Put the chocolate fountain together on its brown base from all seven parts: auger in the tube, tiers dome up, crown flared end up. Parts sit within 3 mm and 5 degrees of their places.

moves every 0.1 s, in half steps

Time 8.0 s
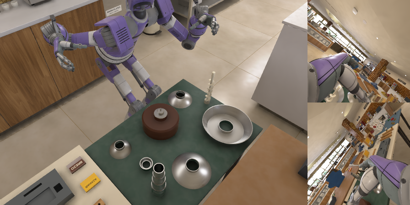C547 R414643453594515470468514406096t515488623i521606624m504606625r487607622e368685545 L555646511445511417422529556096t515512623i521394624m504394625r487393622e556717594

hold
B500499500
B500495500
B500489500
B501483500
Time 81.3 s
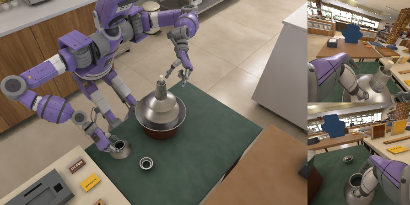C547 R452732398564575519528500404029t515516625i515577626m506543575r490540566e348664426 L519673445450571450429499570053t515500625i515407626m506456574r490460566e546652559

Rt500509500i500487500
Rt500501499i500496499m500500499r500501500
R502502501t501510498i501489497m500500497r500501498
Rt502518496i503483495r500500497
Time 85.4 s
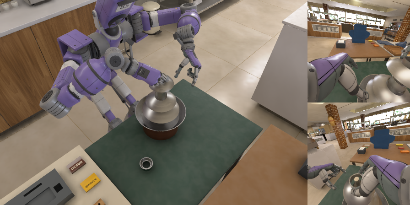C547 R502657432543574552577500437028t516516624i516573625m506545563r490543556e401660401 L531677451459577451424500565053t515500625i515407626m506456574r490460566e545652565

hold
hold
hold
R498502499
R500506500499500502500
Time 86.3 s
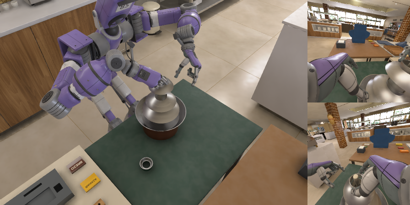C547 R502660432541576551577500437028t516516624i516573625m506545563r490543556e400661401 L531677451459577451424500565053t515500625i515407626m506456574r490460566e545652565

R500516500
R500522500
R500532500
R500540500
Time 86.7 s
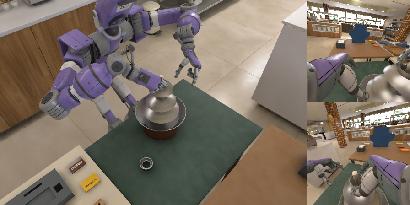C547 R502665432541576551577500437028t516516624i516573625m506545563r490543556e399663401 L531677451459577451424500565053t515500625i515407626m506456574r490460566e545652565

R500536500e484508501
R498526499
R500514500
R500506500
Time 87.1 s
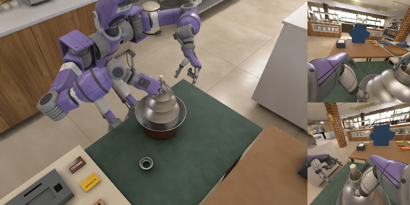C547 R502670432541576551577500437028t516516624i516573625m506545563r490543556e397665401 L531677451459577451424500565053t515500625i515407626m506456574r490460566e545653565

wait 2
Rt500511498i501490498
Rt499500500i500499500
Rt500499500i500501500
Rt500499500i500501500
Rt500498500i500502500
Rt500498500i500502500
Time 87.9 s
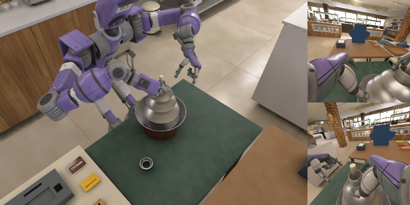C547 R502671432541576551577500437033t516513624i516576625m506545563r490543556e397665401 L531677451459577451424500565053t515500625i515407626m506456574r490460566e545653565

Rt500492500i500509500m500499504r500499504
Rt500489500i500514500m500498507r500499505
Rt499492500m500498507r500499505
Rm500500506r500499505
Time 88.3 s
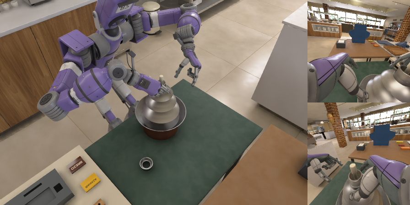C547 R502671432541576551577500437048t516503625i515590625m506543570r490541561e397665401 L531677451459577451424500565053t515500625i515407626m506456574r490460566e545653565

Rm500500504r500499505
Rm500500503
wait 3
R498498499
R495490494
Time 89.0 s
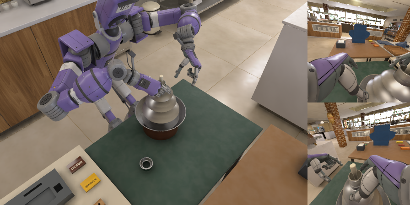C547 R502671432541576551577500437049t515503624i515590625m506543574r490540566e397665401 L531677451459577451424500565053t515500625i515407626m506456574r490460566e545653565

R490482487
R483472477
R473462464
R463472443500502500500
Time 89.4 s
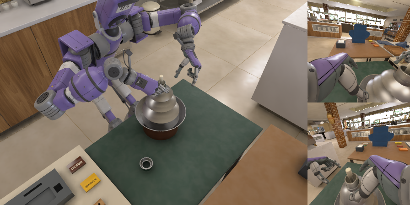C547 R499665427541576551577500437049t515503624i515590625m506543574r490540566e393663401 L531677451459577451424500565053t515500625i515407626m506456574r490460566e545653565

R453494423499506502500
R454526416498510503500
R458550414495516506500
R466568423494520508500
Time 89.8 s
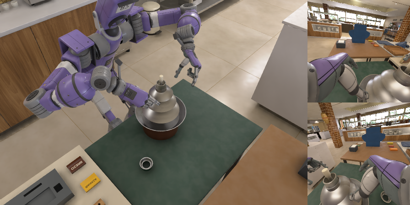C547 R489669410543577546573501431049t515503624i515590625m506543574r490540566e382664404 L531677451459577451424500565053t515500625i515407626m506456574r490460566e545653565

R469576428493522509500
R471580430493524509500
R469582428494524508500
R469582428494524508500
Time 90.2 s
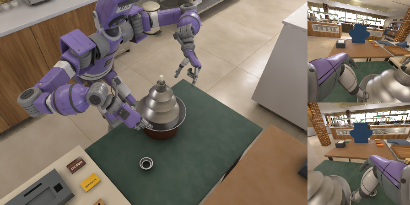C547 R483685395545582536561501421049t515503624i515590625m506543574r490540566e374665407 L531677451459577451424500565053t515500625i515407626m506456574r490460566e545653565

R469582428493524509500
R471582430493524509500
R473582431493524509500
R478582437494522508500e503508500
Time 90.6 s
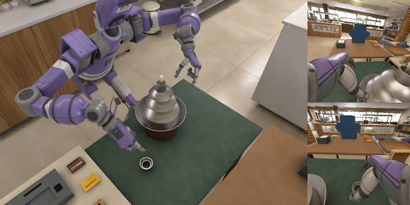C547 R477702380544586524546501411049t515503624i515590625m506543574r490540566e371667409 L531677451459577451424500565053t515500625i515407626m506456574r490460566e545653565

R488588447495518506500e511510496
R501584463496512505500e518518493
R512572484498508503500
R516550499
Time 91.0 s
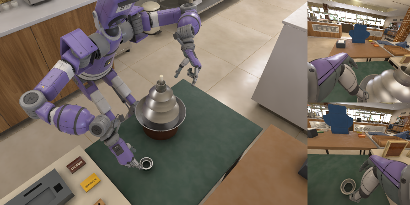C547 R477719372543588518538500407049t515503624i515590625m506543574r490540566e374670408 L531677451459577451424500565053t515500625i515407626m506456574r490460566e545652565

R512528504
R506512502 L500500500
hold
hold
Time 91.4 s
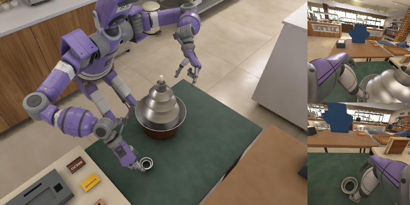C547 R478723372543588517537500407049t515503624i515590625m506543574r490540566e376672407 L531677451459577451424500565053t515500625i515407626m506456574r490460566e545653565

hold
R503504502t500497500i500503500
R508514503
R517534508t500498500
R524548511
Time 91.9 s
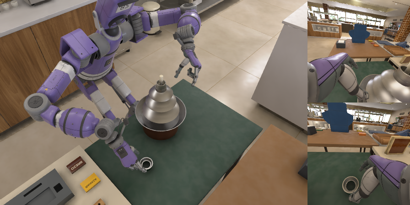C547 R480726373543588517537500407053t515500624i515593625m506543574r490540566e377674407 L531677451459577451424500565053t515500625i515407626m506456574r490460566e545653565

R524552511
R521542509
R514530505
R510518503
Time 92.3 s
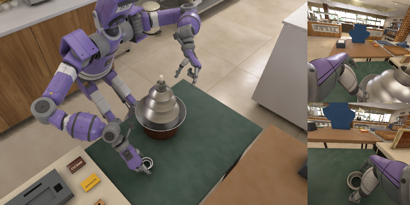C547 R484735375543588518537500407053t515500624i515593625m506543574r490540566e382679406 L531677451459577451424500565053t515500625i515407626m506456574r490460566e545653565

hold
R502504501
hold
R500500500
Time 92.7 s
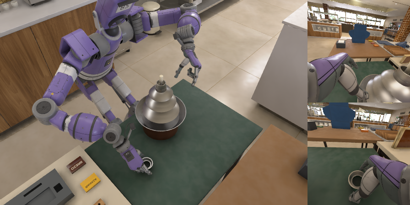C547 R485736375543588517537500407053t515500624i515593625m506543574r490540566e382679406 L531677451459577451424500565053t515500625i515407626m506456574r490460566e545653565

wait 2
Rt500505500i500494500
Rt500511500i500489500
Rt500511500i499488500
Rt500511500i500488500
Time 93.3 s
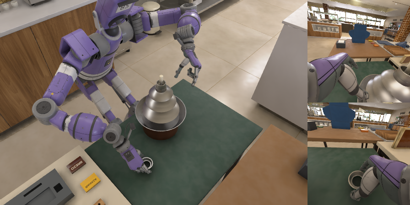C547 R485736375543588517537500407039t515509625i515583625m506543574r490540566e382679406 L531677451459577451424500565053t515500625i515407626m506456574r490460566e545653565

Rt500510500i500488500
Rt500509500i500488500
Rt500501499i500496499
Rt501510498i501489497m500500498r500500498
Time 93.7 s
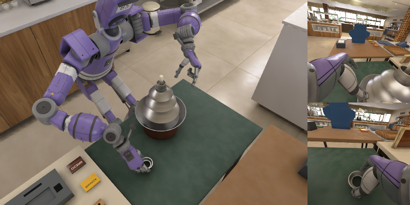C547 R485736375543588517537500407030t515514625i515575626m506543574r490540566e382679406 L531677451459577451424500565053t515500625i515407626m506456574r490460566e545653565

Rt502520496i503481495m500500497r500500497
Rt502522496i503480495m500500497r500500497
Rt502524496i503478495m500500497r500500497
Ri502477495m500500497r500500497
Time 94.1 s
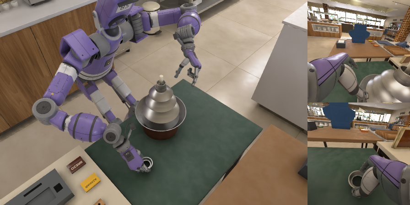C547 R485736375543588517537500407027t515516624i516574625m506543570r490541562e382679406 L531677451459577451424500565053t515500625i515407626m506456574r490460566e545653565

Rm500500497
Rm500500497r500501497
hold
R500498500i503477494m500500497r500501497
